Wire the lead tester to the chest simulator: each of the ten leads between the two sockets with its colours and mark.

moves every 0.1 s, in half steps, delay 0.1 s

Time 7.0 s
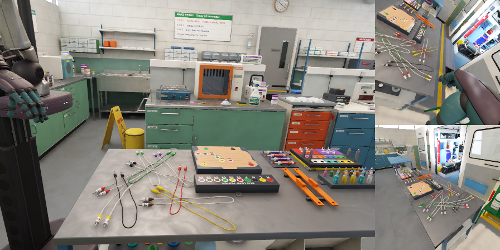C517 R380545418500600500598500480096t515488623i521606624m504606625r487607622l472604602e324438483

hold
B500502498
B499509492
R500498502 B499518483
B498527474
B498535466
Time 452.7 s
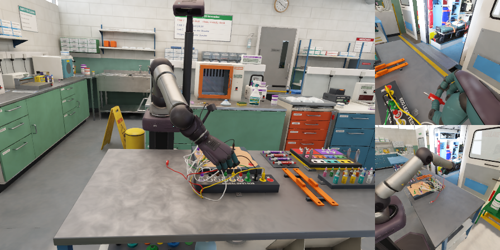C517 R543584426545583533560499420000t520534606i519553609m506545562r490543556l478542551e473511508

R629522570502512494500t499501498i501492495
R631522570504510494500
R629522570504508496500e570502515
R629522568502508496500e574508517
R617520563
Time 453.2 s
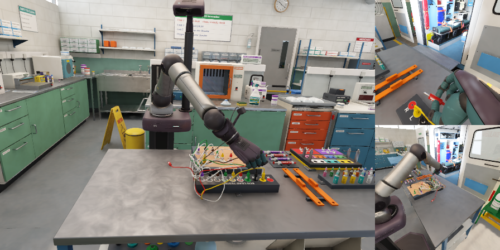C517 R576590444552580531552500415001t520533606i519553608m506545562r490543556l478542551e489507513

R603518557500504498500
R583512547500504498500
R564508535
R538506522496500504500
R512502508490496516500
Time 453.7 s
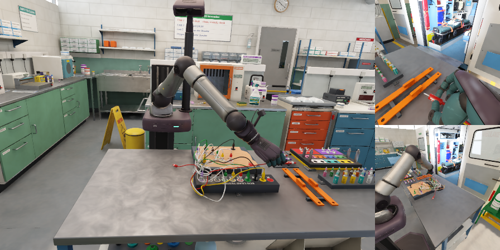C517 R596593454554579530549500413001t520533606i519553608m506545562r490543556l478542551e498509516

R492498498482492532500
R484492492475488546500t500503498i502491495
R482492492467484556500t500505497i502490493
R482494492461482562500t500506496i502489492
R484496494457482565500t500507495i502487491
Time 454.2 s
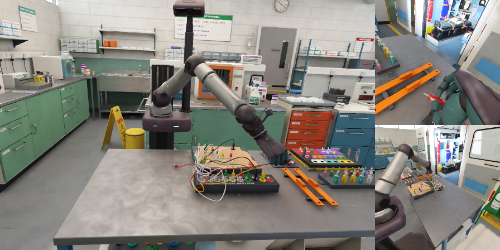C517 R595594454530593520555500417001t520533606i520553608m506545562r490543556l478542551e512507527

R484498496453484565500t500509494i502485489
R486502496451484563500t501510494i503484488
R486504498451482563500
R484510498449482561500
R484512498449482559500
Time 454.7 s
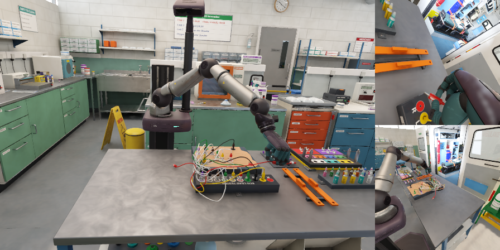C517 R590595451484598486566500425001t520533606i519553608m506545562r490543556l478542551e530511545

R484518498451484553500
R488520500455486545500
R490522502462488536500
R494518502470492526500
R494514502480494518500t500508495i503486490
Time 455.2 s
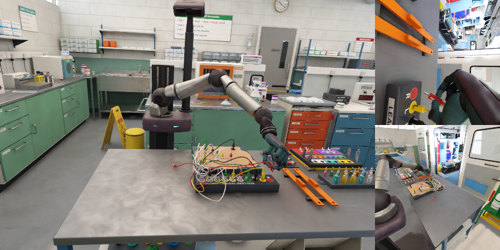C517 R587599449455574450575500434001t520533606i519553608m506545562r490543556l478542551e544525562

R496508502t499503497i502490493
Rt499501498i502492495
hold
Ri500491494
hold
